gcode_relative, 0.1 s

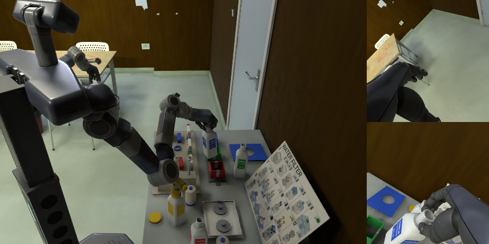R 580 -239 277, 36 -11 -93, 71 -61 35, 19, tips 16 29 124, 24 63 125, 7 63 124, -10 43 56, -22 41 51. L 412 500 313, 0 0 -100, -79 -62 0, 96, tips 15 12 123, 21 -106 124, 4 -106 125, -13 -107 122, -28 -104 102. Base. Camera -259 -938 986, 59 61 -53, 72 -70 0

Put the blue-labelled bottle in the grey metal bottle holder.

T1 G91 G1 X3.4 Y12.8 Z-3.3 A-0.1 B-0.1 C0.4 S3.8
